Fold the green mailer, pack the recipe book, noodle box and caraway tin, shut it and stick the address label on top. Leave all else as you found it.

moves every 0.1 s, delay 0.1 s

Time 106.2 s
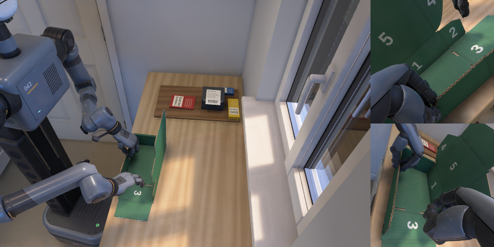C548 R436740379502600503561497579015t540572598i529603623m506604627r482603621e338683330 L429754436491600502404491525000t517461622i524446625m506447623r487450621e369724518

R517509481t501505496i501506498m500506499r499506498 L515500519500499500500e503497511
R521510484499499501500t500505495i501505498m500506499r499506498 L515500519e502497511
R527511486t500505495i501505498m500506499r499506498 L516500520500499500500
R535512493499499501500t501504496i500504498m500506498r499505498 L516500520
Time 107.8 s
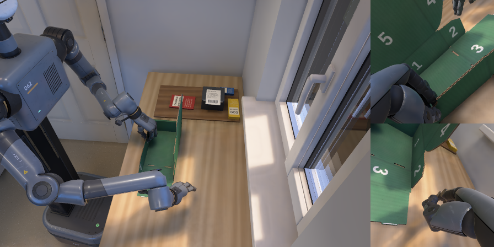C548 R483758379500600500559500581031t547581589i531625613m506633617r480630609e385691356 L448754458491600502403491522000t517461623i524446624m506447623r487450621e372720531

Rt502499499i500502498m500505496r500505496
Rt501500498i500502498m500505496r500505496
Rt501500498m500505496r500504496 L499506500
Rt501501498i500502498m500505496r500503497 L499508500
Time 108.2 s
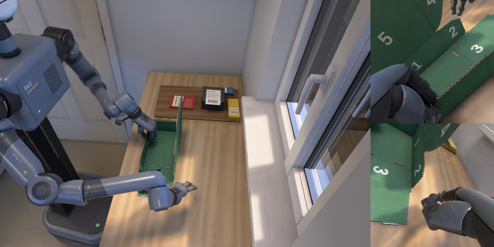C548 R483758379500600500559500581033t549581586i531623615m506639613r479636604e384692355 L448754458491600502403491522000t517461623i524446624m506447623r487450621e372720531

Rt500501498m500505496r500502498 L499509500
Rt500501498i500502499m500504497
Rt500501498m500503498
R502501500t500501498m500502498
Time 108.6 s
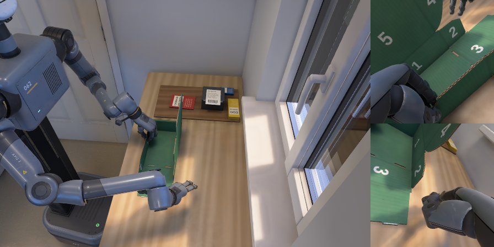C548 R483757379500600500559500581035t549582584i531622615m506645608r479639601e384692355 L448754458492600502403491522000t517461623i524447624m506448622r487450621e372720531

Rt501501498i500502498m500502498
Rm500502498
R498505504i500502498m500501499
R493513511t501500499i500502499
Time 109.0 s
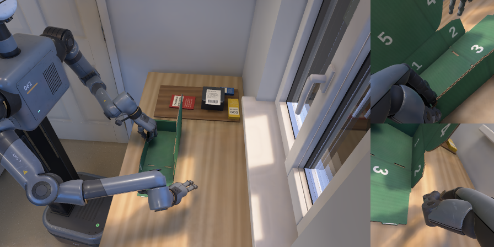C548 R483758379500600500559500581035t550584581i531623615m506648606r479639601e385692356 L448754458491600502403491522000t517461623i524447624m506448622r487450621e372720531

R490518516t501500499m500501500
R489519519500501500500t501500499
R486516516t501500499i500502498m500501499
R480512511i500502499m500502498
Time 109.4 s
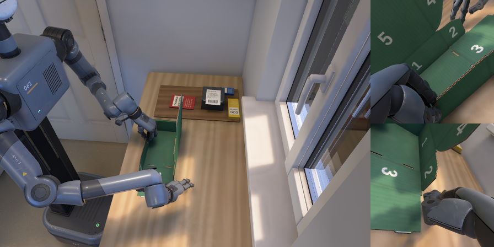C548 R479764385500600500560500580036t551584580i531624614m506649605r479639601e381696356 L448754458491600502403491522000t517461623i524447624m506448622r487450621e372720531

R476506507t501501499 Lt504476490r500504498
R473502505t500501498i500502498
R473501509500500501500i500502498m500501499
R475501514t500500498i500502498m500501499
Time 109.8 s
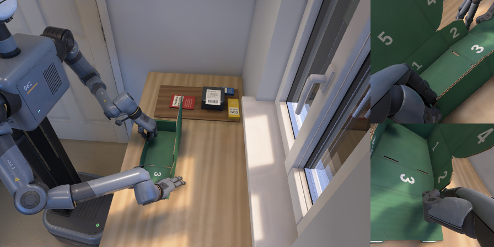C548 R467766390500600500561500580039t552584578i532629610m506651603r479639601e369700350 L448754458491600502403491522000t517461623i524447624m506448622r487450620e372720531

R479500519t501500499
R485500522i500502498m500501499
R488500526i500502498
R489500527t501501499i500503497
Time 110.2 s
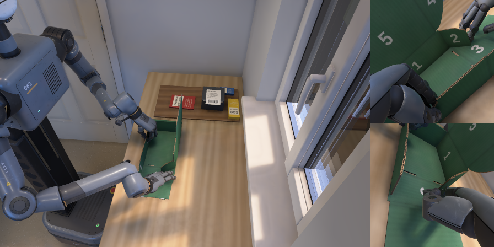C548 R459766397500600500561500579040t552585577i532631609m506652602r479639601e364702349 L448754458491600502403491522000t517461623i524447624m506448622r487450620e372720531

R490500527t501501499i501504496
R492500528t502501499i501504496m500501499
R496500529i501504496
R500501529i501504496
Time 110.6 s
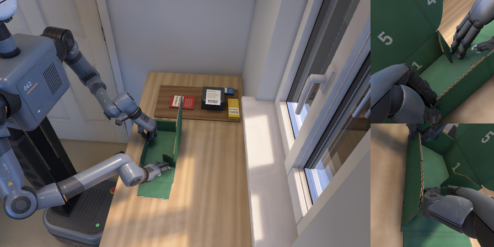C548 R455766409499600500561501580041t554586576i532635605m506652603r479639601e362705352 L448754458491600502403491522000t517461623i524447624m506448622r487450620e372720531

R505501527t501500499i501504496m500502498
R511502525t502500499i501504496
R507499519500500499500i500504496
R492495508t502499499m500499501r500501500
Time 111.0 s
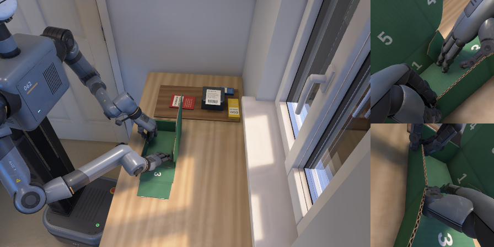C548 R456767421499600500560501580044t555586575i533640600m506654601r479639601e367707358 L448754458491600502403491522000t517461623i524447624m506448622r487450620e372720531

R486493490500496500500t504499500i500502498r500500501 Lt504474488i499515493r500503499
R493495468500488500500t503500500
R503497455500483500500t501501499r500502498
R506497451500481500500t499502499r500504496
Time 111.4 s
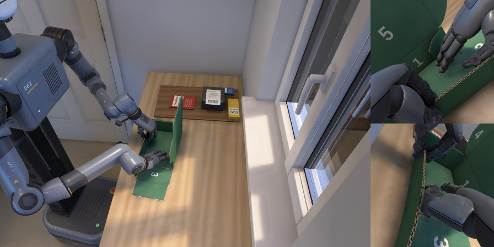C548 R453764417499600500553501585045t558586575i533643597m506653602r479639602e365705354 L447756458491600502403490522000t517462623i524448624m506448622r487449621e372720531

R500495452500482500500t501501499
R491494454501485500500t499501498r500503497
R482495457500488501500
R475497459500491501500t499500498
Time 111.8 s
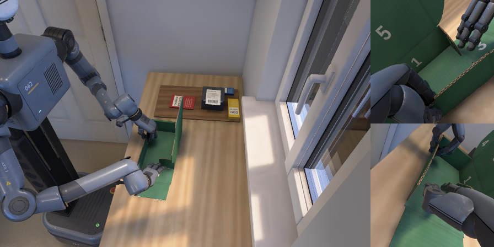C548 R453762397500600500530500596043t558588573i533643596m506653602r478643598e366697345 L448757458490600502403490522000t517462623i524448624m506448622r487450621e372720531

R469499465500491501500r500501499
R463500473500489500500t501500499
R459502484500486500500t501501499
R456505498500483501500t501501499
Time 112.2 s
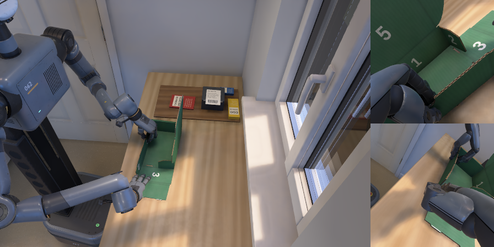C548 R439762382500600500514500599043t557588571i533643596m506653602r478644597e355692338 L448756458490600502403490522000t517462623i524448624m506448622r487450621e372720531

R468506512500485501500t502501499
R490504523
R504501522t501501499 Lm500504498r500505498
R504500512t501501499
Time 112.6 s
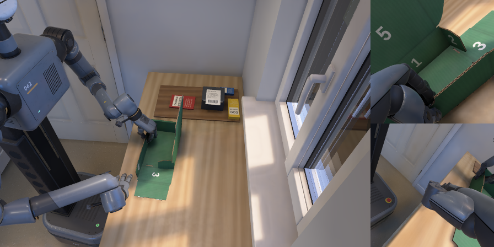C548 R427763386500600500495500600042t559589570i533643596m506653602r478644597e350692336 L447756458490600502403490522000t517462623i524448624m506448622r487450621e372720531

R501500503500500500500t501501499
Rt501501499
Rt501501499
Lt503475489
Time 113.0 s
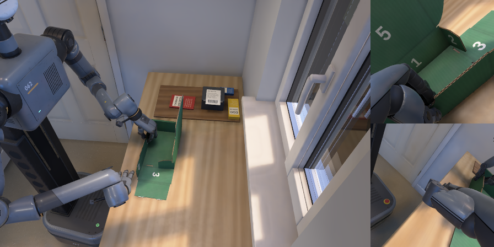C548 R427764389500600500495500600041t560590569i533643596m506653602r478644597e352693337 L448756458490600502403490522000t517462623i524448624m506448622r487450621e372720531

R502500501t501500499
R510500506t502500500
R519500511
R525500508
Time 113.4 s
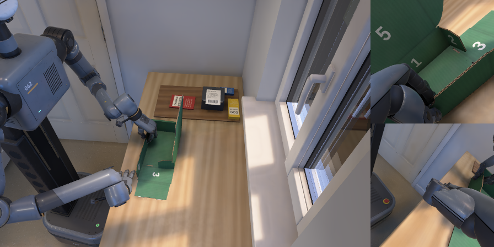C548 R429764390500600500495500600040t561591568i533643596m506653602r478644597e353693338 L447756458490600502403490522000t517462623i524448624m506448622r487450621e372720531

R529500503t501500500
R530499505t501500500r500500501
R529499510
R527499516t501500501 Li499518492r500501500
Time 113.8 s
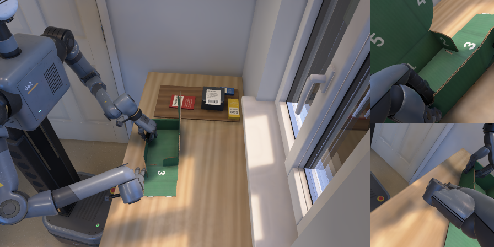C548 R441763392499600500495500600040t563591568i533643596m506653602r478644597e364695343 L448756458491600502403490522000t517462623i524446625m506449622r487453620e371720531

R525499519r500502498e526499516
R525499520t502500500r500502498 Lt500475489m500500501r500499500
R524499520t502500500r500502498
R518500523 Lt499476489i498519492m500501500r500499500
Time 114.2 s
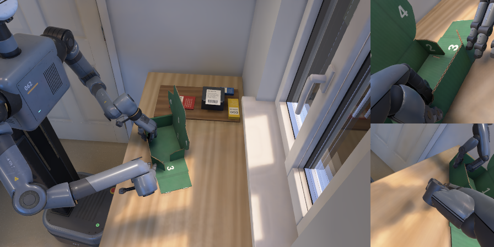C548 R454763401499600500495500600040t565591569i533643596m506653602r478643599e378695353 L448756458491600502403491521000t519462623i524444625m506451622r487454619e371720531

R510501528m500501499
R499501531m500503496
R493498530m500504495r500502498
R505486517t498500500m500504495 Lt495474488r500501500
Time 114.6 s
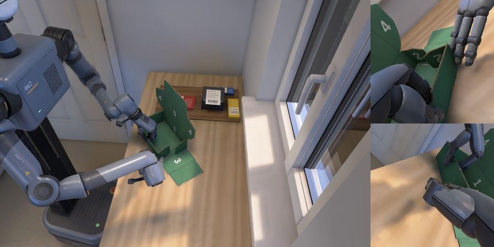C548 R457764411499600500495500600038t566591569i533643596m506647607r478642600e381697357 L448756459491600503403490521000t522463624i524443626m506452621r487453619e371720531

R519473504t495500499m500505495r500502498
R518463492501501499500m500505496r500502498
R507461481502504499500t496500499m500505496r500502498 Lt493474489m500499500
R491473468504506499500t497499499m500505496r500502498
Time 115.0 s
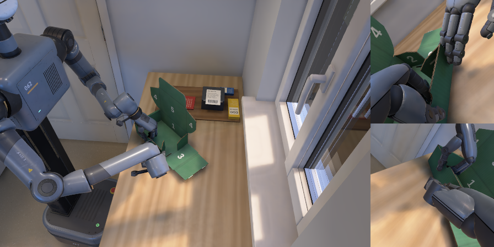C548 R462755411499600499494501600036t562591568i533643596m506643611r478642600e385693358 L449756459492600502402491520000t524463623i524443626m506452621r488454619e372720531

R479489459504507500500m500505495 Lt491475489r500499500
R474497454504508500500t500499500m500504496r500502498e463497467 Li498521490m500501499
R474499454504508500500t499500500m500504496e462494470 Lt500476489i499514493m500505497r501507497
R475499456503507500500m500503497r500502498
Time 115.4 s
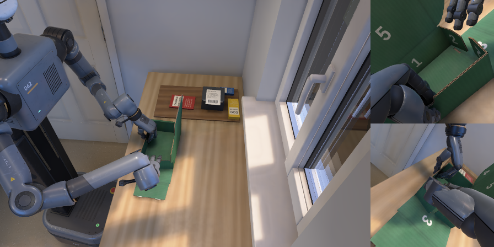C548 R455747395500600504503496600040t559590568i533643596m506650605r478644598e373691345 L447756458491600502403490522000t515462623i524448624m506448622r487450621e371720531

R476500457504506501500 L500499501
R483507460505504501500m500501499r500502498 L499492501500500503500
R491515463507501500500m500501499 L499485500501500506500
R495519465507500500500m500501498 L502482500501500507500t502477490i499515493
